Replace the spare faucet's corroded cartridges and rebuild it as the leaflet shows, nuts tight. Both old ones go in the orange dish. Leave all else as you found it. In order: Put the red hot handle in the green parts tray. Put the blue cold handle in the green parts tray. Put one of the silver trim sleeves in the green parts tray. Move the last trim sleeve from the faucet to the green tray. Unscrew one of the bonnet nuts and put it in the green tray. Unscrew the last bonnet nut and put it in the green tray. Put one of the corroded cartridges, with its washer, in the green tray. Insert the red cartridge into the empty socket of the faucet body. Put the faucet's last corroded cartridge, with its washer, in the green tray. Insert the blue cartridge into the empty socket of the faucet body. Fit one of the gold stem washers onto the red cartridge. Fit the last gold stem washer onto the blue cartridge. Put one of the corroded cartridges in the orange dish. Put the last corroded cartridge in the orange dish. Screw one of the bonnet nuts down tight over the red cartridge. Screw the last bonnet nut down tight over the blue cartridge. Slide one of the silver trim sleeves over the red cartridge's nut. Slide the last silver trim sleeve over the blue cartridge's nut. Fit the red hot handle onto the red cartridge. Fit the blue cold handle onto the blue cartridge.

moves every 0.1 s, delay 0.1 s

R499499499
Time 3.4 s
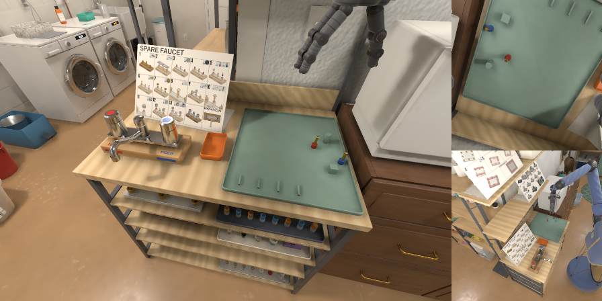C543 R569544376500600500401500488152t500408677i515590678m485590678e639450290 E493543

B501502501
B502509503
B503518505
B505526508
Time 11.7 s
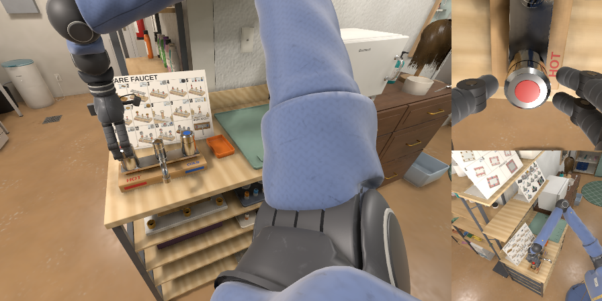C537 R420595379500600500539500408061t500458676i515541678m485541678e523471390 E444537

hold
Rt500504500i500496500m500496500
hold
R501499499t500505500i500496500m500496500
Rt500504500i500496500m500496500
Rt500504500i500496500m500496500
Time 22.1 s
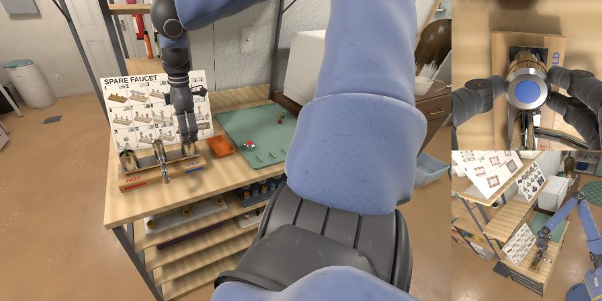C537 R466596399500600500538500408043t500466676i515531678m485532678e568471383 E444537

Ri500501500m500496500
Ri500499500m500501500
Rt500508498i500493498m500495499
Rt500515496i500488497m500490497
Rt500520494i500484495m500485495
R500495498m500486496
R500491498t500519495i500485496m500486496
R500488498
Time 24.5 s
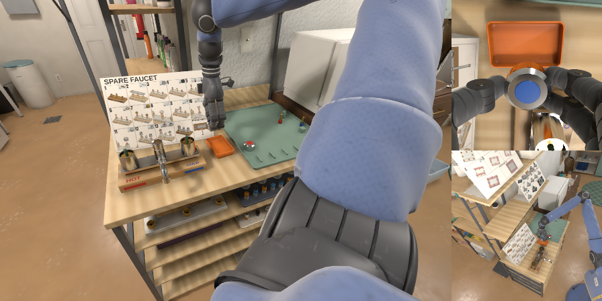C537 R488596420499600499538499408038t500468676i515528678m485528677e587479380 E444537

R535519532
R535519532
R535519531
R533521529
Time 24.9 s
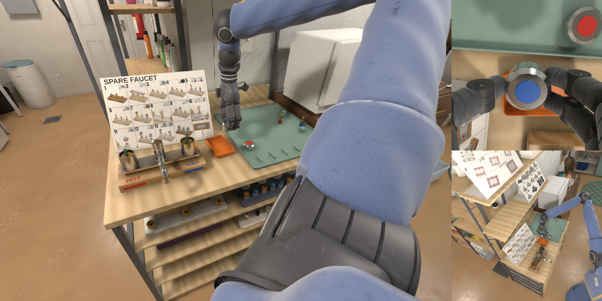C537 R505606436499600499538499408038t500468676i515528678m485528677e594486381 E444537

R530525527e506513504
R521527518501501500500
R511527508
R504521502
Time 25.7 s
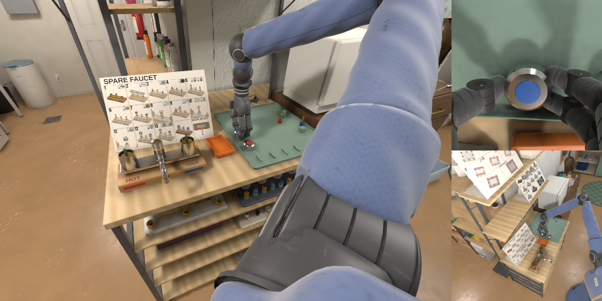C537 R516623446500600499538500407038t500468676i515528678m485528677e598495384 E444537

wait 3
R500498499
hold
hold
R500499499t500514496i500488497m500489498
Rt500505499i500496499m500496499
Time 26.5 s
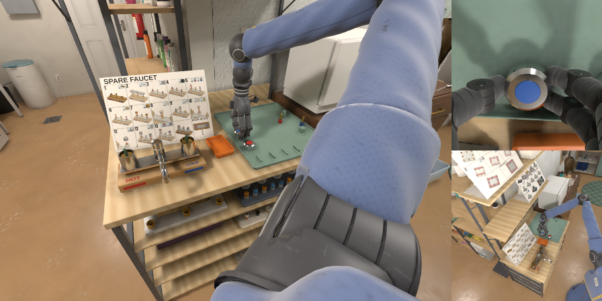C537 R516623446500600500538500407038t500468676i515528678m485528677e598495384 E444537

Rt500499500i500501500m500501500
Rt500498500i500502500m500502500
R500498499t500497500i500503500m500503500
R500494499t500496500i500504500m500504500
R500484498t500491500i500512500m500511500
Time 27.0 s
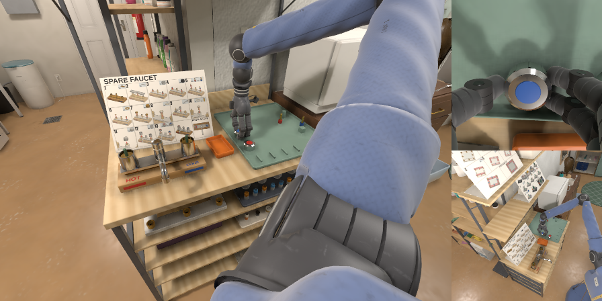C537 R516623446500600500538500407043t500465676i515531678m485531678e598495384 E444537

R499474498t500494500i500510500m500509500
R495467495t500496500i500506500
R490465491
R477468483
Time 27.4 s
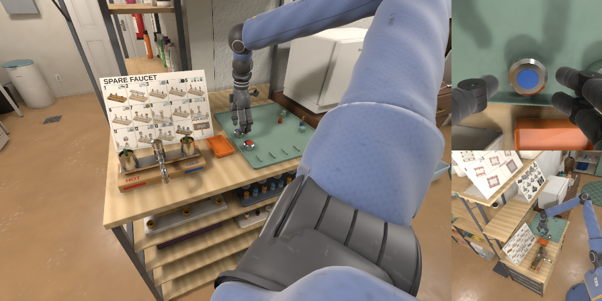C537 R515614445499600500538500407059t500458676i515541678m485540678e597490381 E444537

R466473475
R461478471
R459479471
R459479470500499500500
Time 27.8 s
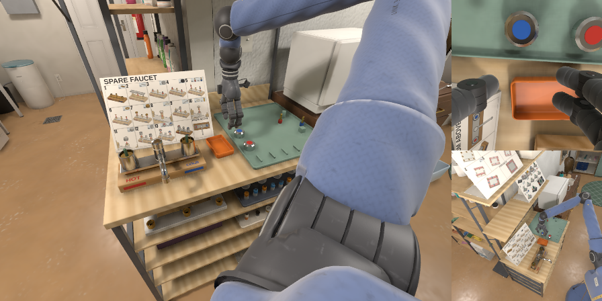C537 R504604438500600500538500407060t500458676i515541678m485541678e592484381 E444537

R458479470
R458480470
R459481470
R458482469
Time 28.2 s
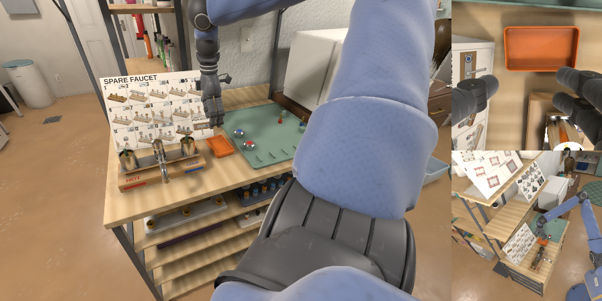C537 R484594424501600501538501408060t500458676i515541678m485541678e581477382 E444537

R457483469
R456486469
R456488469
R457491469499499501500
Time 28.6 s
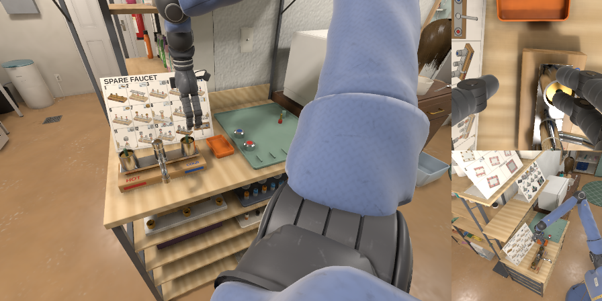C537 R466588412501600501538501408060t500458676i515541678m485541678e567469382 E444537

R457493468
R456494468
R455494468e464499507
R455495468e466507512
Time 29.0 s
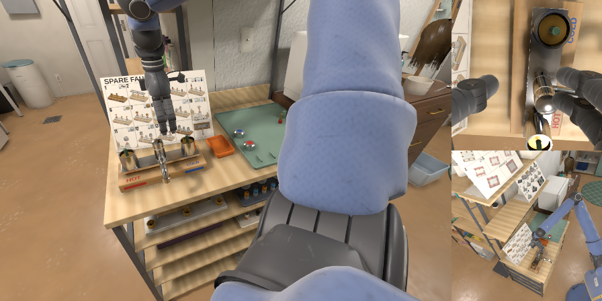C537 R447585399501600501539500408060t500458676i515541678m485541678e551462381 E444537

R456496469e465512515
R458498470e464512513
R460501471499500501500e464514514
R470508478e472519516
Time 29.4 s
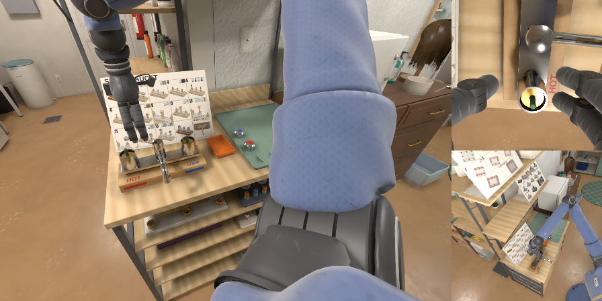C537 R429584386501600501539500408060t500458676i515541678m485541678e534464385 E444537

R482513487e483518514
R493510494
hold
hold
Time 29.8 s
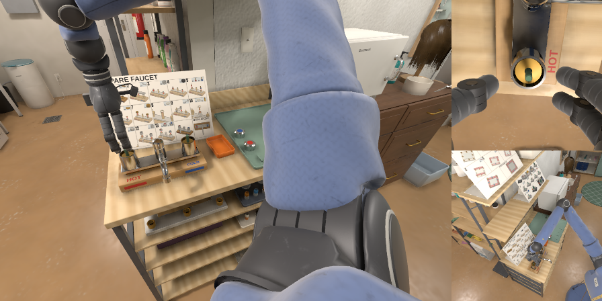C537 R420589379501600500539500408060t500458676i515541678m485541678e525469389 E444537

R501499498
hold
hold
R501500499
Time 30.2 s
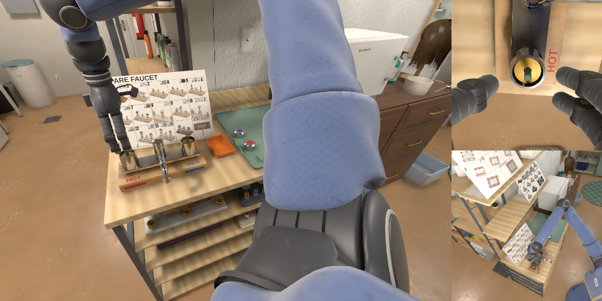C537 R420589379500600500539500408060t500458676i515541678m485541678e525469389 E444537

hold
hold
R500498498
hold
R500503498
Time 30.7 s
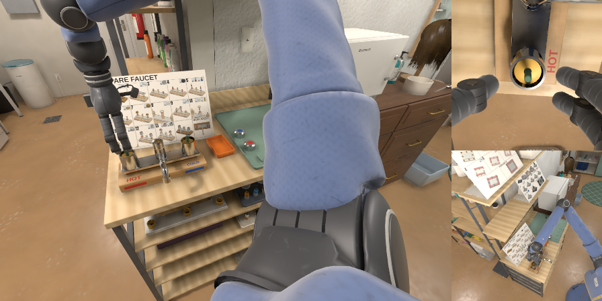C537 R420589379500600500539500408060t500458676i515541678m485541678e525469389 E444537

R500511498
R500519498
R500526499
R500526499
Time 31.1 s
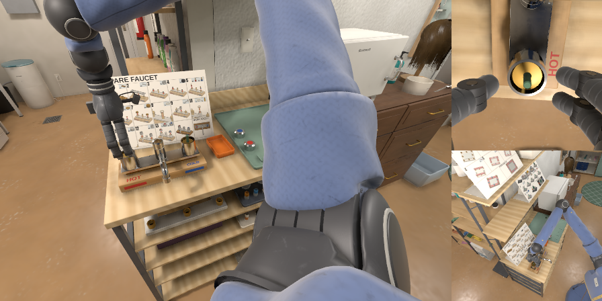C537 R420595379500600500539500408060t500458676i515541678m485541678e523471391 E444537

R501521498
R501512498
R501504498
hold
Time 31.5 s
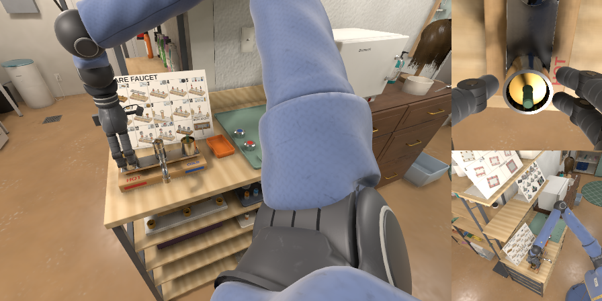C537 R420603379500600500539500408060t500458676i515541678m485541678e521475393 E444537

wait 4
R500498499
hold
hold
R500498498
Re501505504
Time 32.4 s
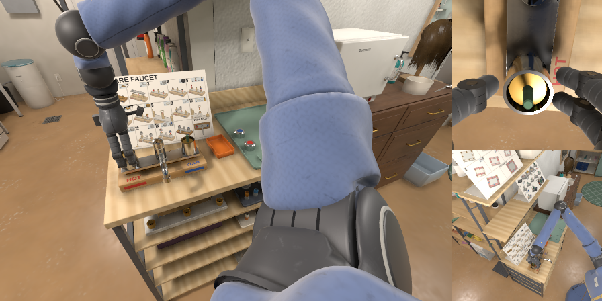C537 R420604379500600500539500408060t500458676i515541678m485541678e521475393 E444537

hold
hold
Rt500504500i500496500m500496500
Rt500505500i500495500m500495500
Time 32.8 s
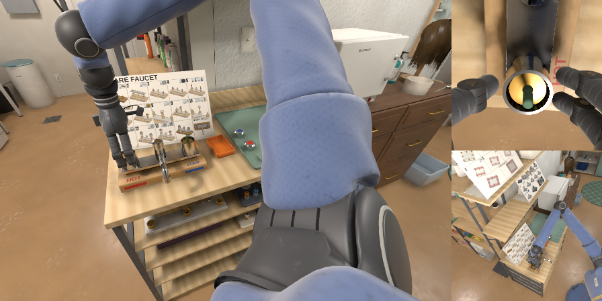C537 R420604379500600500539500408060t500458676i515541678m485541678e521476394 E444537

R501499499i500495500
Rt500505500i500495500m500495500
Rt500505500i500495500m500495500
Ri500495500m500495500
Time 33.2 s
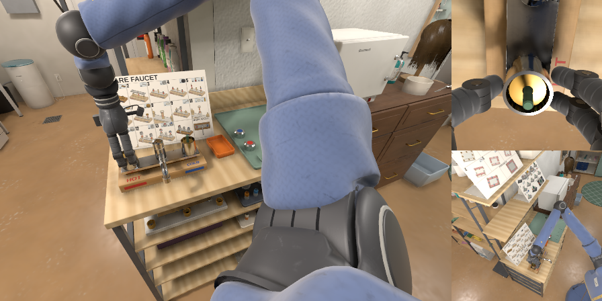C537 R420604379500600500539500408048t500464676i515535678m485535678e521476394 E444537

Rt500499500i500495500m500500501
Rt500502500i500498500m500499500
Rt500507499i500496499m500495499
Rt500512497i500493498m500491498
R500496498t500513497i500492498m500491498
R500485498t500513497i500490498m500490498
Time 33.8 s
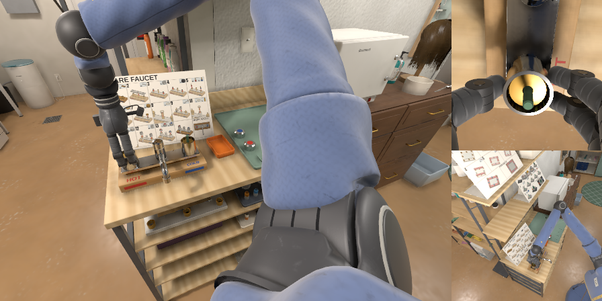C537 R420604379500600500539500408043t500466676i515532678m485533678e521476394 E444537

R500472499
R500458499i500490497
R502451498e512483488
R507457501e516488491
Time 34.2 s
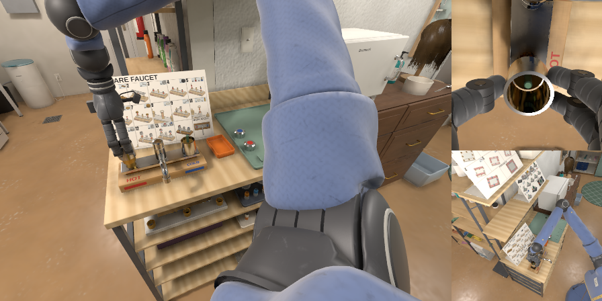C537 R420591379500600500539500408043t500467676i515531678m485533678e525471390 E444537

R515469505
R530483511
R543492516
R551498519
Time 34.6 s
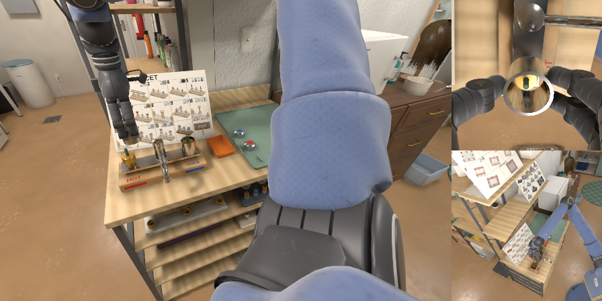C537 R429580383499600500539500408043t500467677i515531678m485533678e535467388 E444537

R552500519e550521508
R552502519
R552503519
R552503519501501499500
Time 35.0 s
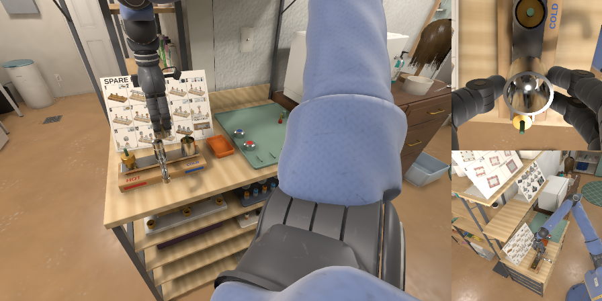C537 R451580392499600499539500408043t500467677i515531678m485533678e558476390 E444537

R551504518
R547506517
R542506516e535523498
R539507515e531512492
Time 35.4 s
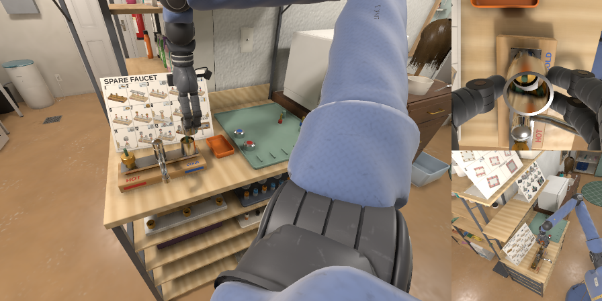C537 R470582399498600499538500408043t500467677i515531678m485533678e579489391 E444537

R539508514e531507488
R540509513e531507486
R539510514e529501482
R539510514e525489476
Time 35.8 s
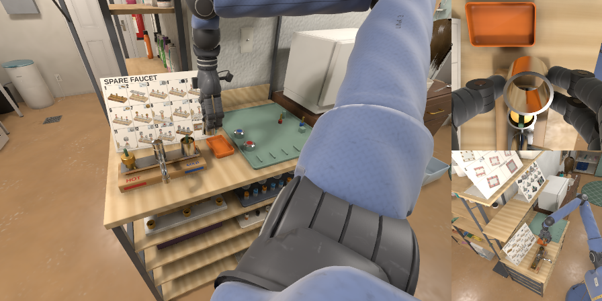C537 R486587406499600499538500408043t500467677i515531678m485533678e594494386 E444537

R540511515e522479471
R544512516501501499500e519468464
R548513517e516466462
R550513518e519483470
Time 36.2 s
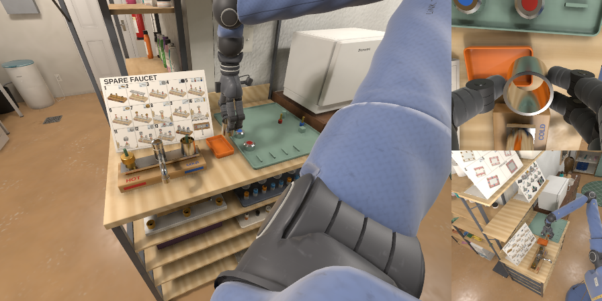C537 R506593414500600499538499407043t500467677i515531678m485533678e604485374 E444537

R550514519e522500479
R550515519e522505483
R549516518
R543519516
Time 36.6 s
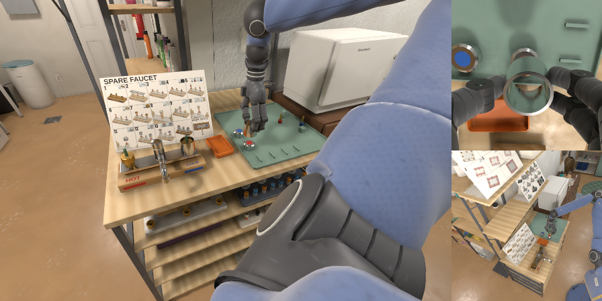C537 R528600423499600499538500407043t500467677i515531678m485533678e613481362 E444537

R533524512
R518530506
R506532501
R500526499
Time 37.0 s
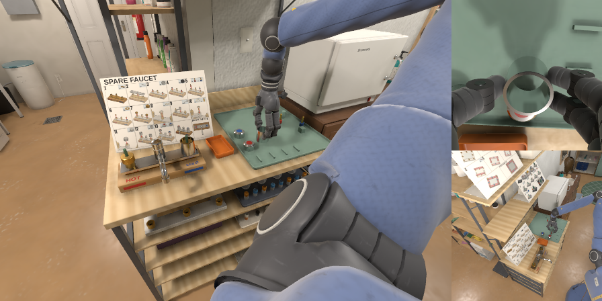C537 R539610428499600499538500407043t500467677i515531678m485533678e618484360 E444537

R499515499
hold
hold
R500499498
